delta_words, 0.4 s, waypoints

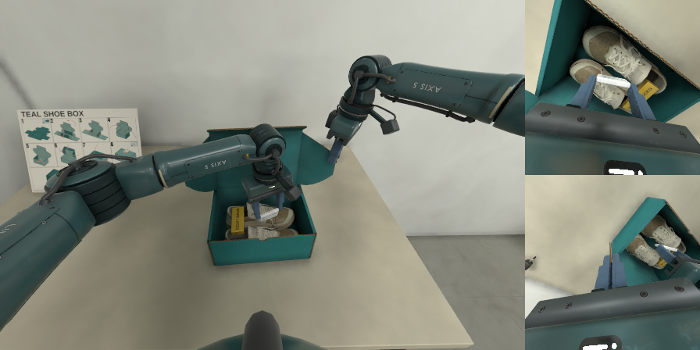R 183 314 459, -13 99 5, -58 -4 -82, 2. L 15 426 383, 3 100 5, -91 5 -41, 54. Base. Head 0 39. Camera 562, 0 63 78, 100 0 0

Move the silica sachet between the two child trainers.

R left 1 up 1 tipleft 1 close 2 L left 20 up 2 away 2 tipaway 4 cw 19 tipleft 3 close 4 B500500500
